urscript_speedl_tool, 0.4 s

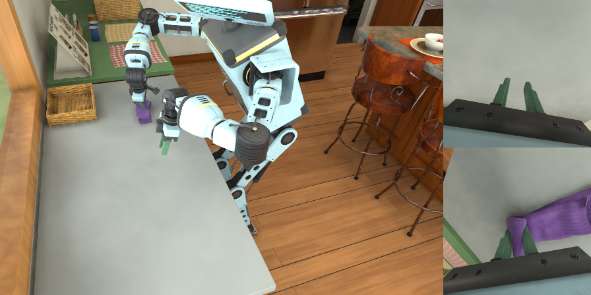R -325 910 1357, 1 92 40, -3 40 -92, 21. L -167 801 910, -24 97 -8, 30 0 -95, 30. Base. Camera 1741, 4 65 76, 100 -5 0

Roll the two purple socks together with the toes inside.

speedl(in_tool([0.000, 0.006, -0.008, 0.11, 0.00, -0.02]), a=5) # right
rq_move(221) # right
speedl(in_tool([0.000, 0.000, 0.000, 0.00, 0.00, 0.00]), a=5) # left
rq_move(186) # left
set_base([0.000, 0.000, 0.000])
